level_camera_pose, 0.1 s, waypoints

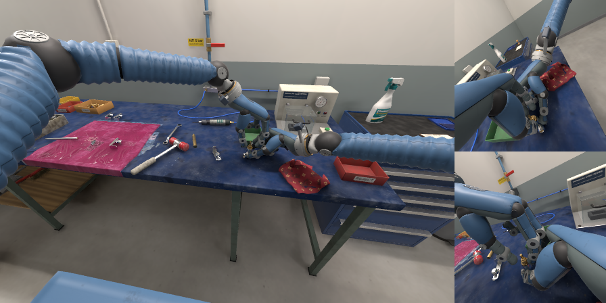R 114 454 613, -79 62 5, 7 0 100, 8, tips 28 51 198, 30 97 200, 11 72 101, -18 68 90. L 105 397 611, -1 100 -1, -97 -2 -23, 30, tips 26 -47 198, 42 -103 200, 11 -103 200, -18 -65 106. Camera 491, 0 59 81, 100 0 0
R528614403421562505507500600008t500500500i500500500m500500500r500500500 L526599403499600499403498477030t500500500i500500500m500500500r500500500

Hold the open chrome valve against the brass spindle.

R528614403421562505506500600000t502518495i503481494r500498501 L526599403500600500415500448030m500499500r500500499
